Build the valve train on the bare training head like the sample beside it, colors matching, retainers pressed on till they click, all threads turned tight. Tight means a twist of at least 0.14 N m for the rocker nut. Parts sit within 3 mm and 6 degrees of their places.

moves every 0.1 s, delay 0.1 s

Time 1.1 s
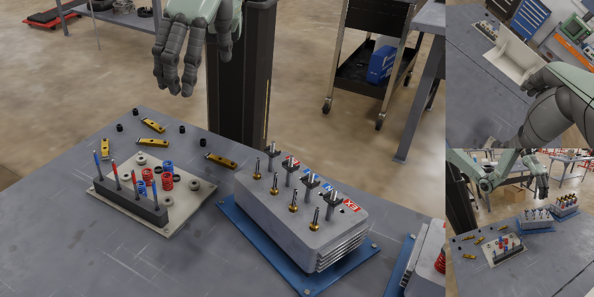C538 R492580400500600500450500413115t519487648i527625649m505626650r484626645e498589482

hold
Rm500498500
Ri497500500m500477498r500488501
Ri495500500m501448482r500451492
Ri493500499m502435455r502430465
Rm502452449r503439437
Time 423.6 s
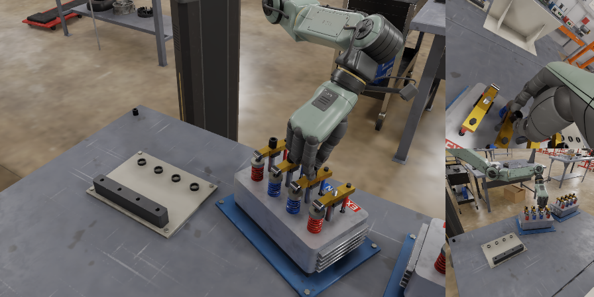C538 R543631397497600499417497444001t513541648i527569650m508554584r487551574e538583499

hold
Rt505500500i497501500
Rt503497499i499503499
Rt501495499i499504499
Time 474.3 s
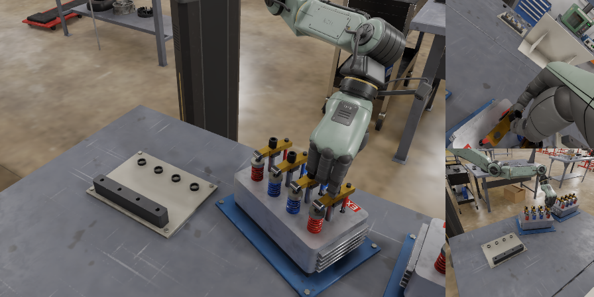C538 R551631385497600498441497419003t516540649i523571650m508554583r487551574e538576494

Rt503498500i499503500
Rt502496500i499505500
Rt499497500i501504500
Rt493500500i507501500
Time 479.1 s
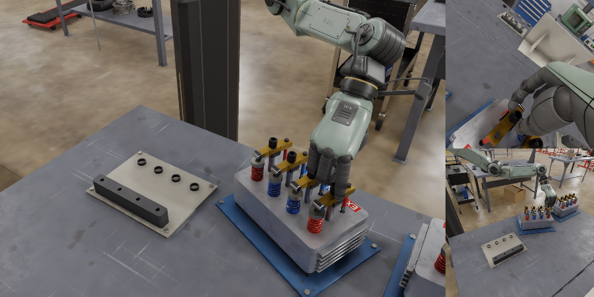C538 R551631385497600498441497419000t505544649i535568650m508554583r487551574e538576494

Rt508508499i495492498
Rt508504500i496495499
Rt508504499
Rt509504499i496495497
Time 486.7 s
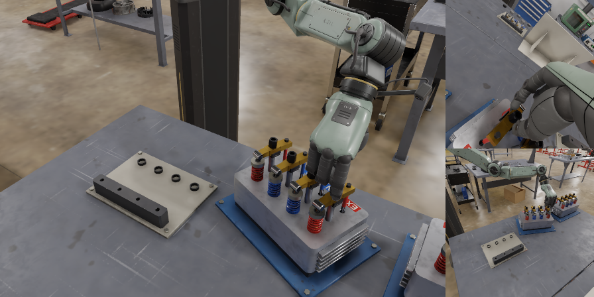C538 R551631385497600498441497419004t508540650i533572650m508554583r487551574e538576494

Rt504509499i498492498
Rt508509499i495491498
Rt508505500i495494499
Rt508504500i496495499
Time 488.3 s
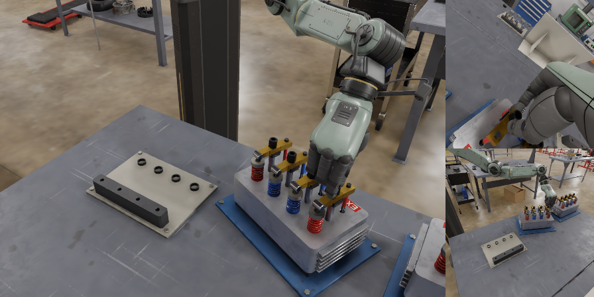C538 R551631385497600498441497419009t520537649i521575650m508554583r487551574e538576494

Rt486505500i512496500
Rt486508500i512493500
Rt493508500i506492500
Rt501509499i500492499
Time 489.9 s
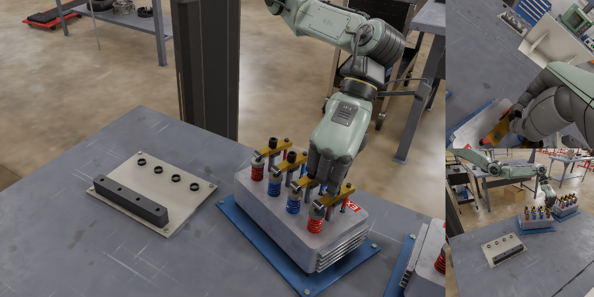C538 R551631385497600498441497419003t517540649i522571650m508554583r487551574e538576494

Rt503496500i499506500
Rt500496500i500505500
Rt494499500i505502500
Rt488503500i511497500
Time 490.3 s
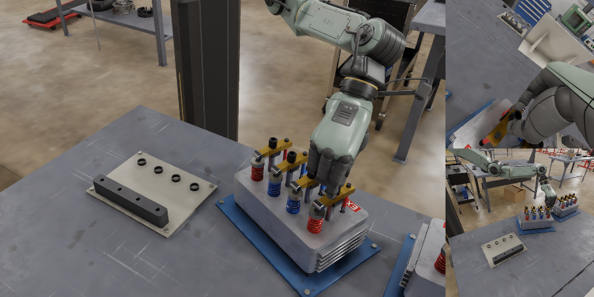C538 R551631385497600498441497419010t520536649i522576650m508554583r487551574e538576494

Rt486507500i513493500
Rt490508499i509492499
Rt498509499i502492499
Rt505509499i496492498
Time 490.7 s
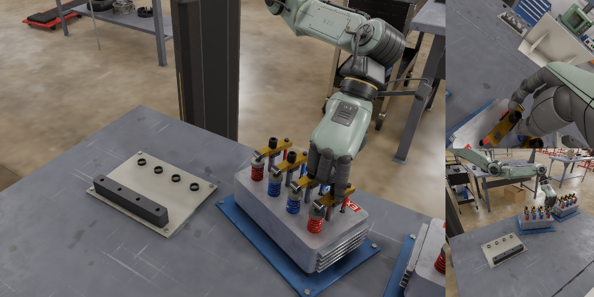C538 R551631385497600498441497419000t505543649i535568650m508554583r487551574e538576494

Rt508509499i495491498
Rt508505500i496495499
Rt508505500
Rt509504499i496496498
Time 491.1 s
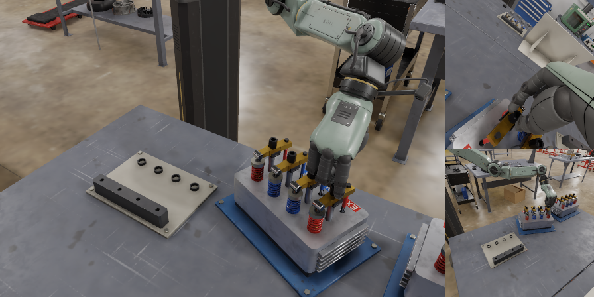C538 R551631385497600498441497419000t508546649i532566650m508554583r487551574e538576494

Rt509505498i495495497
Rt510505498i495495497
Rt510506498i495495497
Rt510507498i495494498
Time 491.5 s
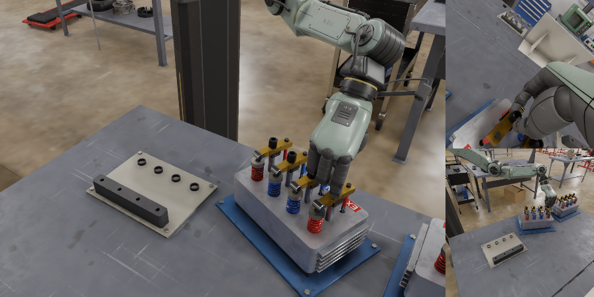C538 R551631385497600498441497419000t512542649i527569650m508554583r487551574e538576494

Rt510508498
hold
Rt505500500i499502500
Rt503497499i498505499
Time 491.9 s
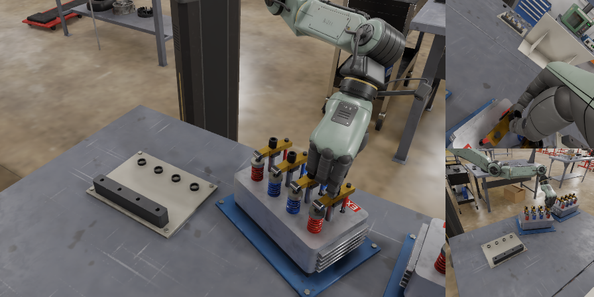C538 R551631385497600498441497419004t518540650i522571650m508554583r487551574e538576494

Rt502496499
Rt497498500i503503500
Rt490501500i509500500
Rt486506500i513495500
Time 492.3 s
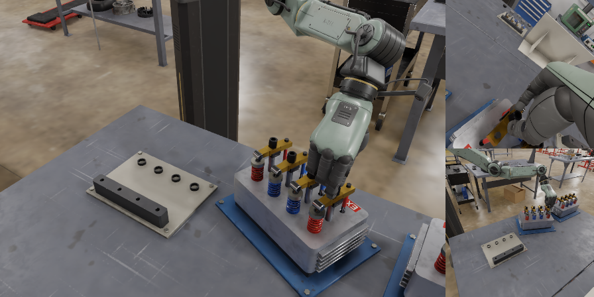C538 R551631385497600498441497419010t518536649i523575650m508554583r487551574e538576494

Rt487508500i511493500
Rt495508500i505492500
Rt503509499i499492499
Rt508510499i495491498
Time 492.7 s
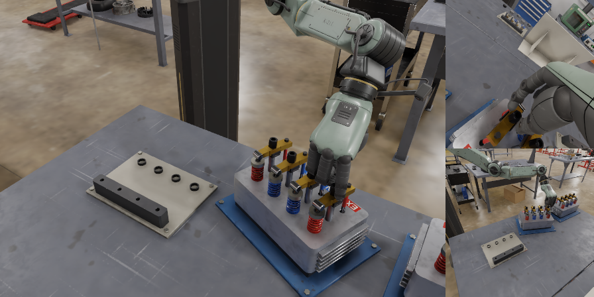C538 R551631385497600498441497419000t505544649i535568650m508554583r487551574e538576494

Rt509506499
R500500500
Rt508504499i496495498
Rt508505499
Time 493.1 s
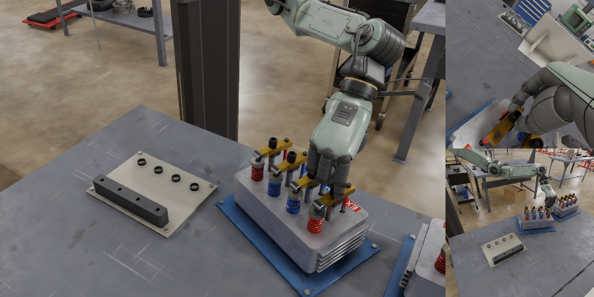C538 R551631385497600498441497419000t509545649i532566650m508554583r487551574e538576494

Rt509505498i495496497
Rt510506498i495495497
Rt511506498i494495497
Rt511507498i495494498
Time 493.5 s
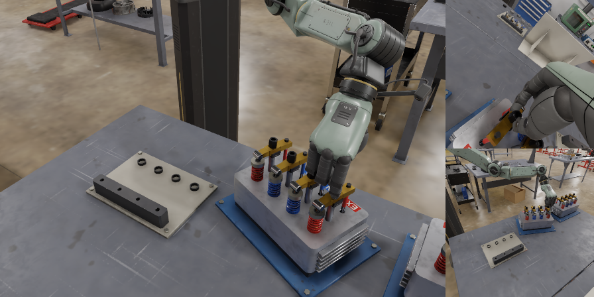C538 R551631385497600498441497419001t512542649i526569650m508554583r487551574e538576494

hold
Rt505500499i498501500
Rt503498500i499503500
Rt502496500i499505500
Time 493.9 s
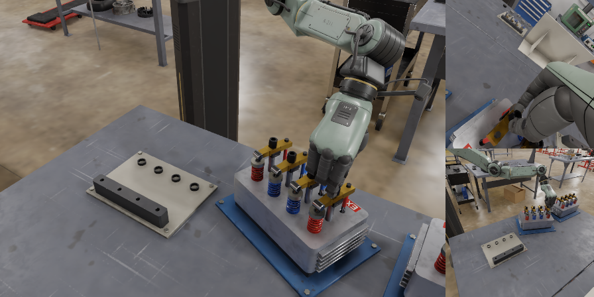C538 R551631385497600498441497419005t519539649i521572650m508554583r487551574e538576494

Rt499497500i501504500
Rt493500500i507501500
Rt487504500i512497500
Rt486508500i513493500
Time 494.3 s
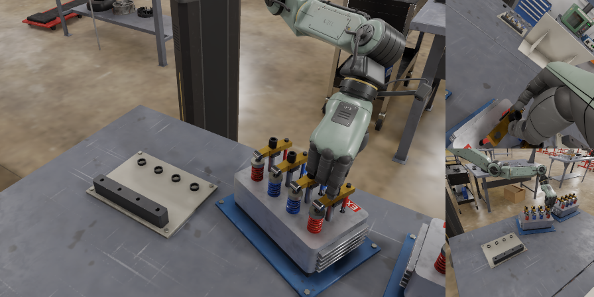C538 R551631385497600498441497419009t516536649i525575650m508554583r487551574e538576494

Rt491508499i507493499
Rt500509499i501492499
Rt506509499i496491498
Rt508509499i495491498
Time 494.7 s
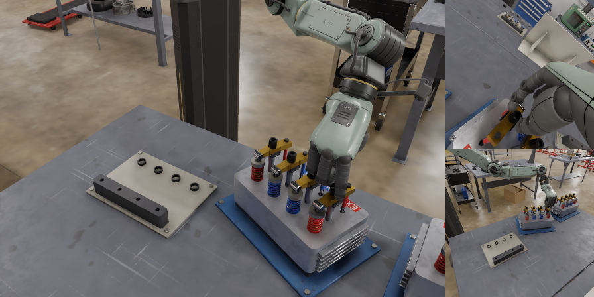C538 R551631385497600498441497419000t506546649i534566649m508554583r487551574e538576494

Rt508505500i496495499
Ri496495498
Rt509504499i496495498
Rt509505498i495495497
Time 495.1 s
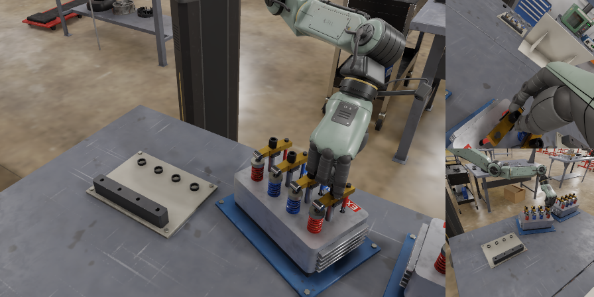C538 R551631385497600498441497419000t508545649i531567650m508554583r487551574e538576494

Rt510505498i495495497
Rt511506498i495495497
Rt511507498i496494498
Ri497493498
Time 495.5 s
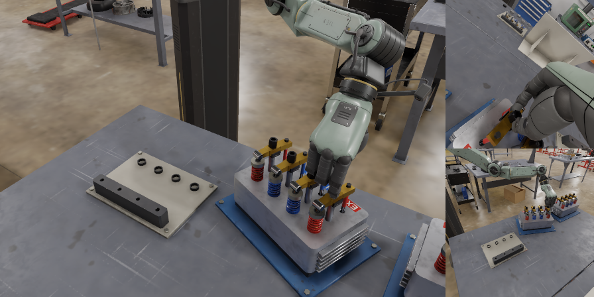C538 R551631385497600498441497419002t514541649i525570650m508554583r487551574e538576494

Rt508509497
Rt504499500i499502500
Rt503496500i499505500
Rt501496500
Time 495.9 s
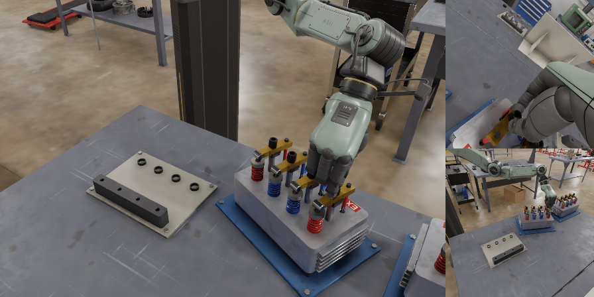C538 R551631385497600498441497419005t519539649i522572650m508554583r487551574e538576494

Rt495498500i504503500
Rt489502500i510499500
Rt485507500i513494500
Rt489509499i510492499
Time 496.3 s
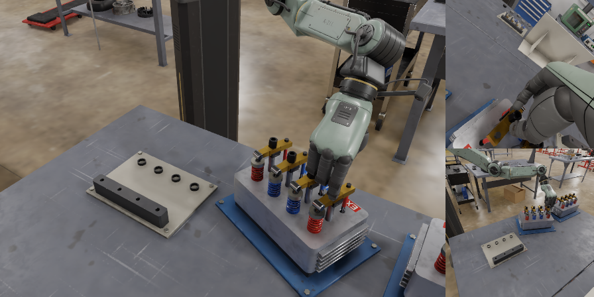C538 R551631385497600498441497419008t513537650i528575650m508554583r487551574e538576494

Rt496509499i503492499
Rt504509499i498492498
Rt508509499i495491498
Rt509505500i496494499
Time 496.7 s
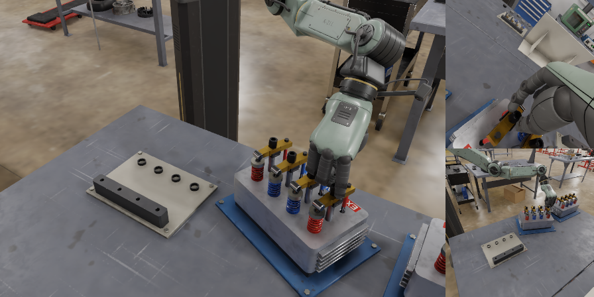C538 R551631385497600498441497419000t506546649i534566649m508554583r487551574e538576494

Ri496495499
Rt508504499i496495498
R500501500t509505498i496495497
Rt509505498i495495497
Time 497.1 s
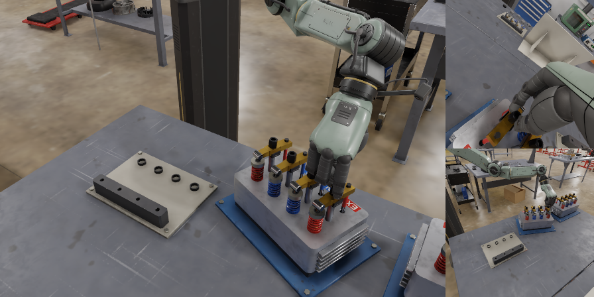C538 R551631385497600498441497419000t509544649i530567650m508554583r487551574e538576494

Rt511506498i495495497
Rt511507498i495494498
Rt511508498i496494498
hold
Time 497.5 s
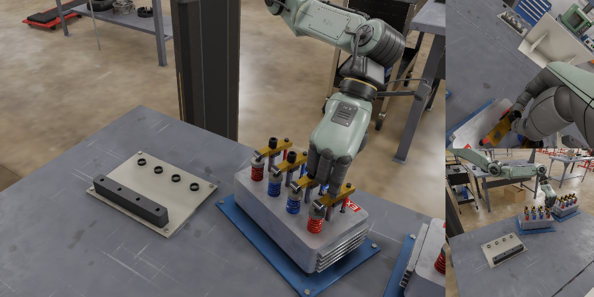C538 R551631385497600498441497419002t515540649i524570650m508554583r487551574e538576494

Rt505500500i498501500
Rt503497500i499504500
Rt502496499i499505499
Rt498498499i502504499
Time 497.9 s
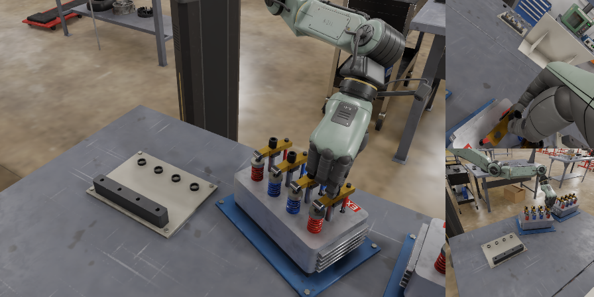C538 R551631385497600498441497419007t520538650i521573650m508554583r487551574e538576494

Rt491501500i508501500
Rt486505500i512496500
Rt486508500i512493500
Rt493508500i506492500
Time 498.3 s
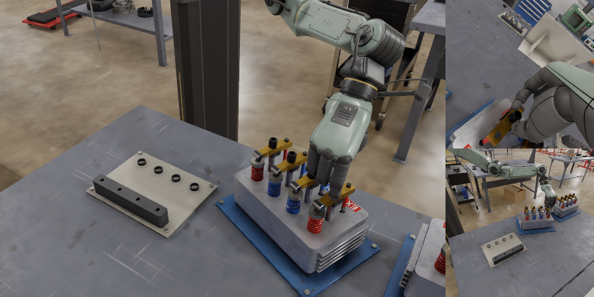C538 R551631385497600498441497419006t509539649i531573650m508554583r487551574e538576494

Rt501509499i500492499
Rt507509499i495491498
Rt508509499i495491498
Rt508504500i496495499
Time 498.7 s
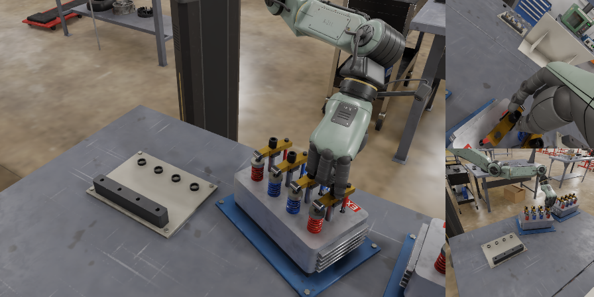C538 R551632385497600498441497419000t507547649i533566650m508554583r487551574e538576494

Rt509504499
Rt509504499i496496498
Rt510505498i496496497
Rt510506498i495495497
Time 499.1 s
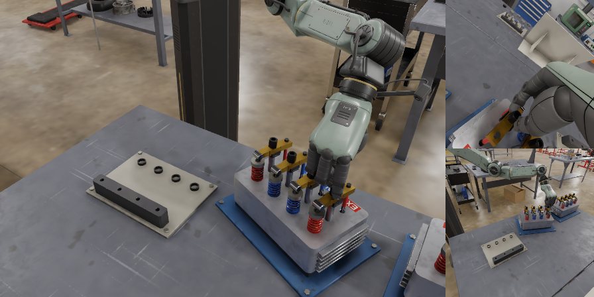C538 R551631385497600498441497419000t510544649i530567650m508554583r487551574e538576494

Rt511506498i495495497
Rt511507498i495494498
hold
Rt508510497
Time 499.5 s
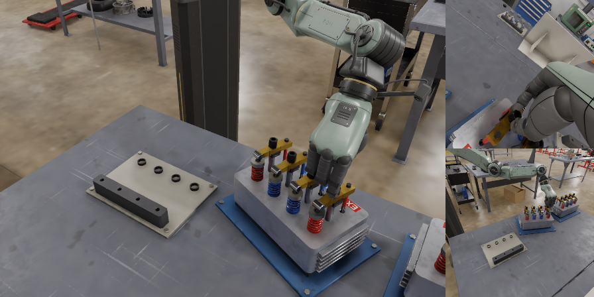C538 R551632385497600498441497419003t516540649i523571650m508554583r487551574e538576494

Rt504499500i499503500
Rt503496500i499505500
Rt500496500
Rt494499500i505502500
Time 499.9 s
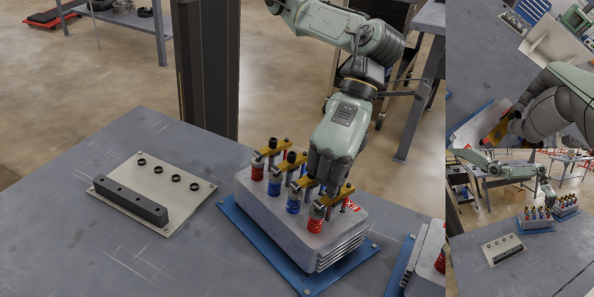C538 R551631385497600498441497419008t520537649i521574650m508554583r487551574e538576494

Rt488503500i511498500
Rt485507500i513494500
Rt490508499i509493499
Rt498509499i502492499
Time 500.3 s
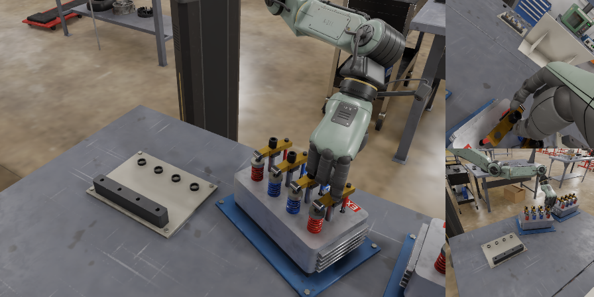C538 R551631385497600498441497419004t506540650i533572650m508554583r487551574e538576494

Rt506509499i497491498
Rt508509499i495491498
Rt508505500i496494499
Rt508504500i496495499
